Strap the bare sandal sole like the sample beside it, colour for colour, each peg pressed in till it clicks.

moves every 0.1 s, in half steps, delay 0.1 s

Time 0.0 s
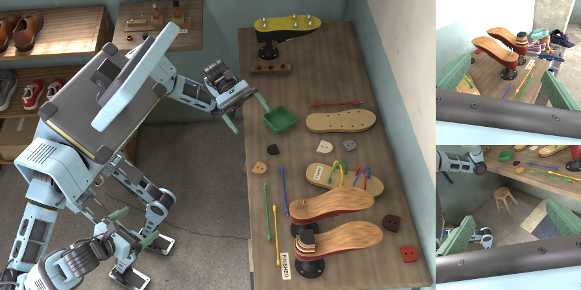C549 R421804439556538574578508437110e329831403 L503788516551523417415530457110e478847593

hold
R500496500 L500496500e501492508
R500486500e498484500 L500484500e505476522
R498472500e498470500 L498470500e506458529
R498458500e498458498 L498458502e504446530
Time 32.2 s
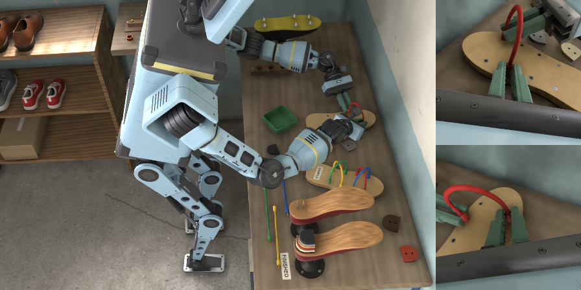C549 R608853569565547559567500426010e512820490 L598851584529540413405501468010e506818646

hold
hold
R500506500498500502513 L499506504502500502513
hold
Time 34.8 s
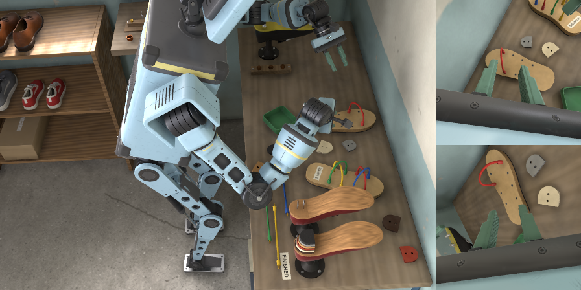C549 R570819542536576554475564428032e502825477 L582802591540574446408531475033e510795669

R432504454510538549500e481492448 L410540572553504489500
R432506454510540547500e483480428 L414538572551504491500
R434510454508538547500e481474418 L427532560543504492500
R432514454506538548500e477468414 L443528546536502495500
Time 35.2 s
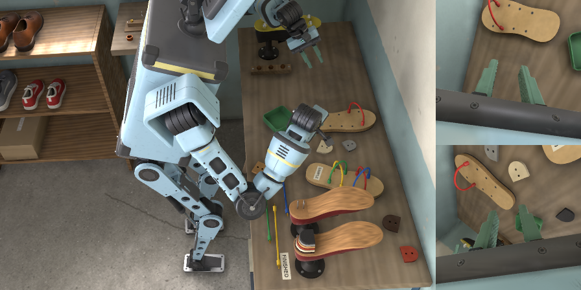C549 R555819532525582551436554445032e498824467 L563809607547585476412546491033e501790682

R432520454504540548500e468472423 L469516524520502499500
R434530454504542546500e459476429 L491506507
R436550456502542544500e444490443
R438568460499540542500
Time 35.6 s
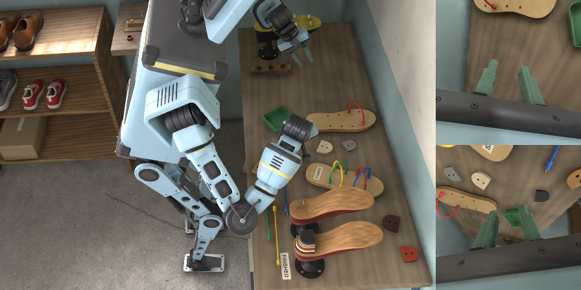C549 R539827521510587548406524475032e487818447 L558812611548587486412548498033e498789685

R447580466499534536500 L500500500
R458584473498528531500
R473562481499520520500
R487534490499512510500
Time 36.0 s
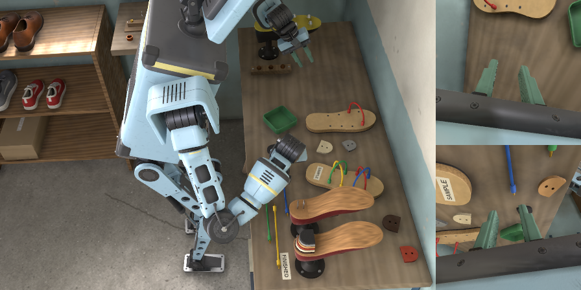C549 R529843515500589546400502496032e474821443 L558812611548587486412548498033e498789685

R495512495499504504500
R498504498
hold
hold
R497524521
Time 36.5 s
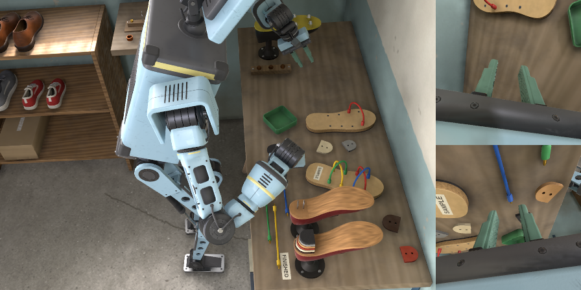C549 R529844514499589546400500498032e473821443 L558812611547587486412548498033e498789685

R495550539
R495564539
R497564525
R497550510
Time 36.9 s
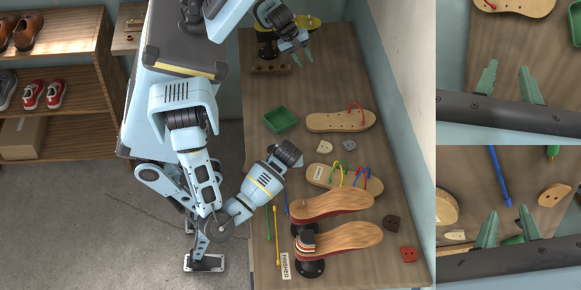C549 R528853520499589546400499498032e472825448 L558812611547587486412548498033e498789685

R499528504
R500512500
hold
hold
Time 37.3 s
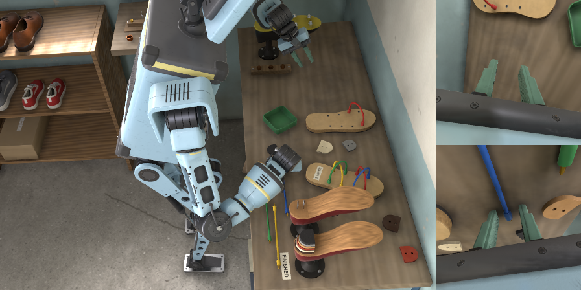C549 R528860521499589546400500498032e470826449 L558812611548587486412548498033e498789685

hold
R500504502
R502504504498500498468
R502502504
hold
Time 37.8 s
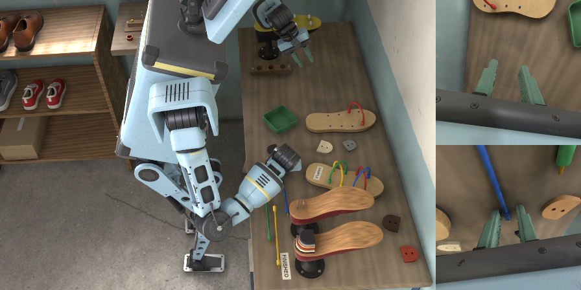C549 R527860522499589545400499498012e470826449 L558812611548587486412548498033e498789685

hold
hold
hold
R500488498500496498500
R499470496499490494500
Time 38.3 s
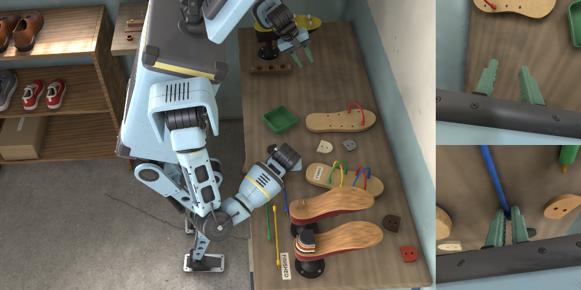C549 R528860522499589545400500498010e470826450 L558812611548587486412548498033e498789685

R501440494499480490500
R501416492496472486500
R501396490496464482500
R501386490495460480500
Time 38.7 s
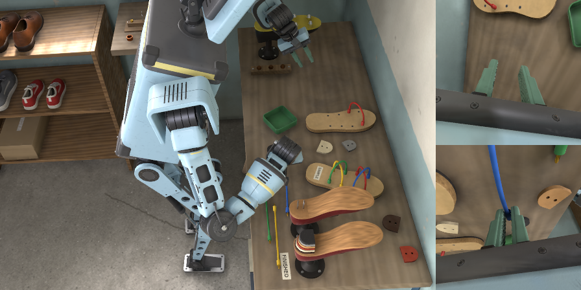C549 R528845520500590543402509481010e478821446 L558812611548587486412548498033e498789685

R503380490493456481500e580428465
R507384493493452481500e590404460
R518398500493448479500e586408477
R530418510493446479500e580422498
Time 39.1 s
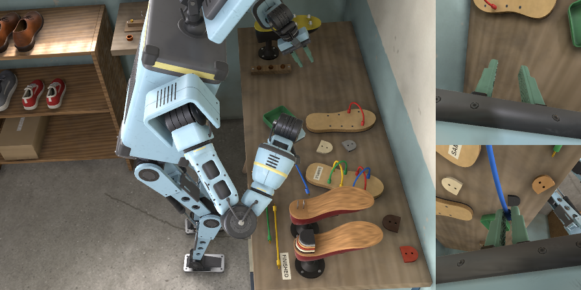C549 R529822518500592539414520453010e492808440 L558812611548587486412548498033e498789685

R541438519493444477500e574434513
R547456524493442477500e565442520
R554472529493442479500e560454531
R561482533493442479500e557456533
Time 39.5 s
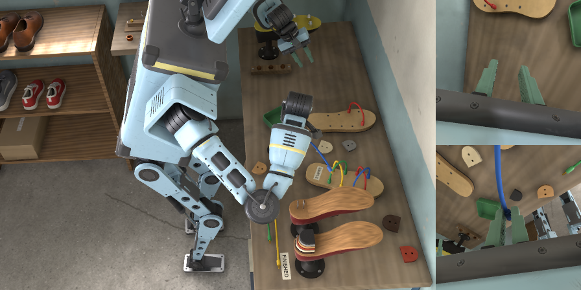C549 R538807523500594533451529418010e511791444 L558812611547587486412548498033e498789685

R563492536493442479500e551466540
R565496538491442479500
R565500538491442479500
R565502538491442481500
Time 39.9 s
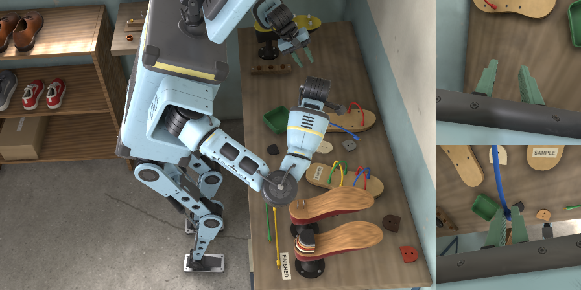C549 R550805530500596529490529405010e520786451 L558812611548587486412548498033e498789685

R565502538491442481500
R566504540492440483500
R566508540492440483500
R570512539492438483500 L506502499500500500507
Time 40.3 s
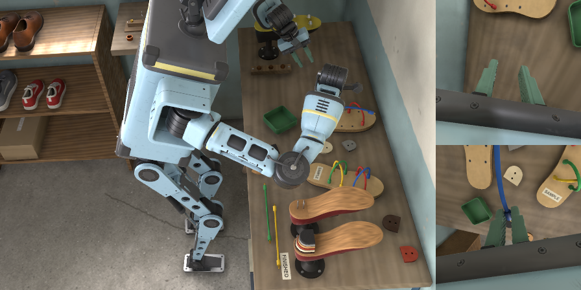C549 R565806538501597523535521409010e528782464 L558812611547587486412548498033e498789685

R570518539492440485500 L533510492500498500500
R570526539492440487500 L566518483498494500500
R574538541492440487500 L594524476498492500500
R576548543490440487500 L610528474498492500500
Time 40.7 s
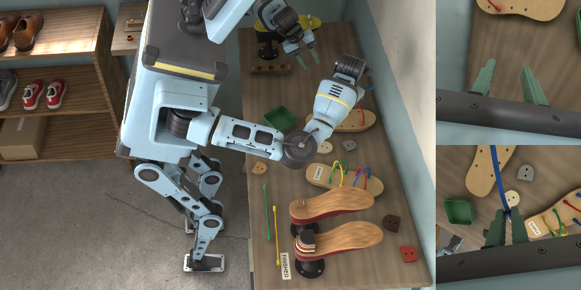C549 R580810547501598518574511434010e534777479 L565814609547587486412547496040e502791681

R570552539493444489500 L614530473498492500500
R559548537493452491500 L614530473498492498500
R541534523495468493500 L600526475498494498500
R522520513497482494500 L584522479498494498500
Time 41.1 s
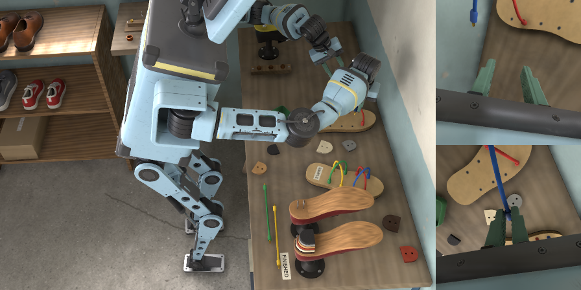C549 R596821557502599512596502472010e537773500 L592821603547587488412546489040e516793664

R509508505500492498500 L559514486
R502502502 L531508492
L514502496
hold
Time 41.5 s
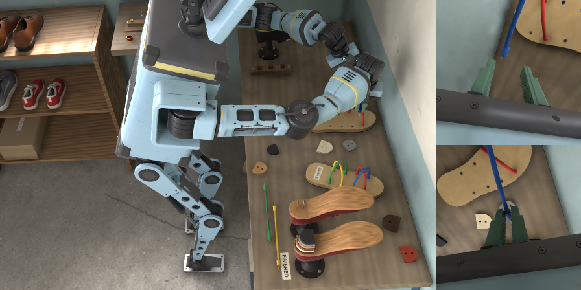C549 R598823557503599511597500477010e537773502 L603824600548587488412546487040e519793658

hold
hold
hold
L518510480500500498500
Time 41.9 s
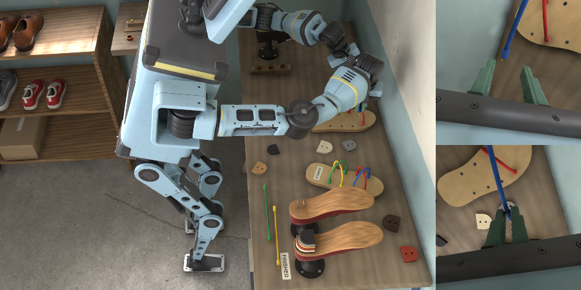C549 R598823557503599512597500477010e537773502 L603824600548587488413547487040e519793658

L533516461499502494500
L526512468
hold
L500500500
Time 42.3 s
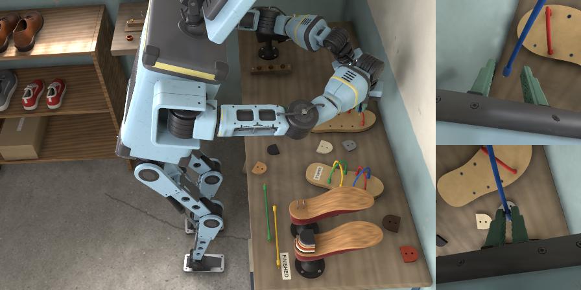C549 R598823557503599512597500477010e537773502 L608826594550586487414549488040e522793652

hold
hold
L500500500500500500460
hold
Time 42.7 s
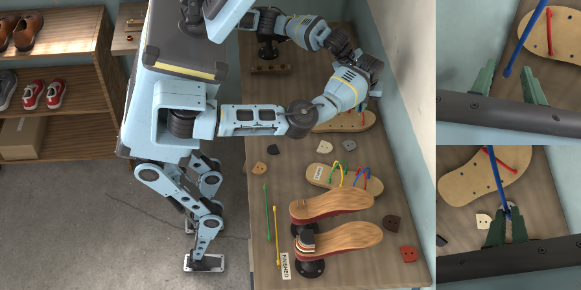C549 R598823557503599512597500477010e537773502 L608826594550585487414549488040e522793652

hold
hold
hold
hold
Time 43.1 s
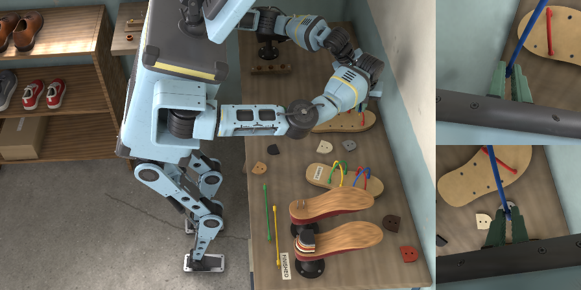C549 R598823557503599512597500477010e537773502 L607826594550585487414549487010e522793652

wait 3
Re497514506
Re493526511
R500502502e492528515
Re492526515
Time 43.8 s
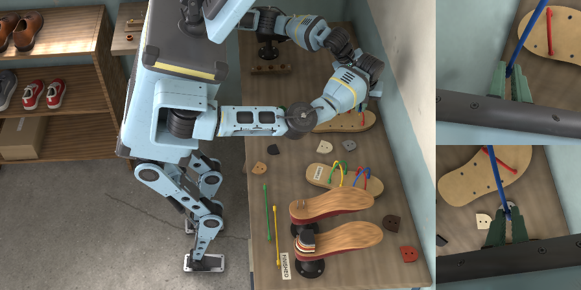C549 R598823558503599512597500477010e536776504 L607826594550585487414549487010e522793652

Re492526515
Re490524517
Re490522519
Re490520519
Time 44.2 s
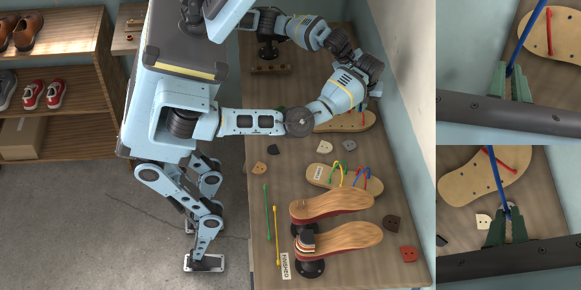C549 R598822558503599512597500477010e534782508 L608825594551585487414549487010e522793652

Re491522521
R500500500
Re495508509 L500500500
hold
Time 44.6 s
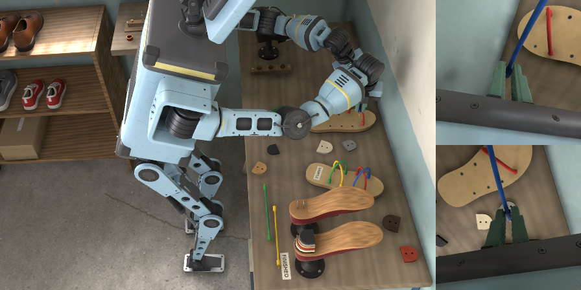C549 R598823557503599512597500477010e532786511 L608826594550585487414549487010e522793652

hold
hold
hold
R501506504509508491500 L501502496488494498500
R503510510518516482500e488546455 L501506490475486493500
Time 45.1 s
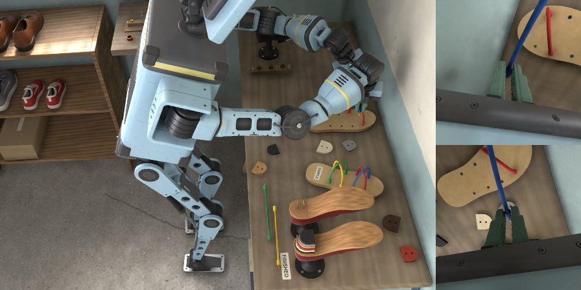C549 R598823558503599512597500477010e532786512 L607826594550585487414549487010e522793652

R504516512525522477500e484554438 L500510488465482492500
R502516514529524476500e476560441 L502508486461480493500
R498522514531524476500 L502512486457480493500
R500520514533524476500 L502512486457482493500
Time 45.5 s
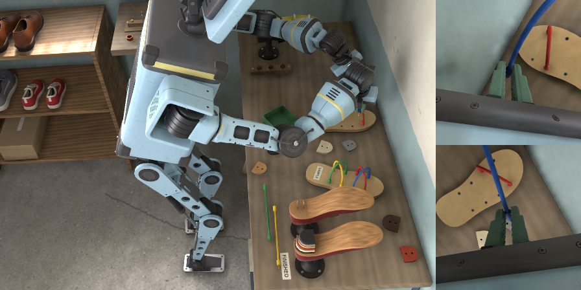C549 R598826560521594526592490462010e529797501 L608828592557578474419547465010e517800655

R502518514535522475500 L502510488457484495500
R502520514537522477500 L502512488455484498500
R502520514538520479500 L502514488455484498500
R502522512538520479500 L503516490455484498500
